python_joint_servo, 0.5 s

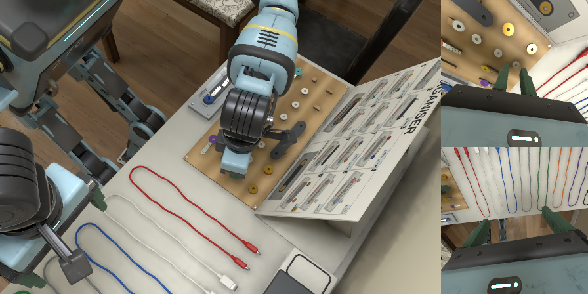R joints 146 65 -82 110 -68 114 -130, 425 -345 271, 0 1 -100, 0 -100 -1, 110. L joints 120 6 -92 81 89 -87 93, 513 -34 39, -1 -1 -100, 30 -95 0, 24. Torso joints 345. Base. Camera 660 -363 813, -23 40 -89, 84 53 2
right.servo_j([2.547, 1.131, -1.436, 1.913, -1.193, 1.982, -2.266])
right.gripper.move(0.110)
left.servo_j([2.092, 0.104, -1.607, 1.420, 1.560, -1.525, 1.621])
left.gripper.move(0.024)
torso.move(0.345)
base.move(0.000, 0.000, 0.000)

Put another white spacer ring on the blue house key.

left.servo_j([2.068, 0.093, -1.618, 1.398, 1.539, -1.508, 1.612])
left.gripper.move(0.023)
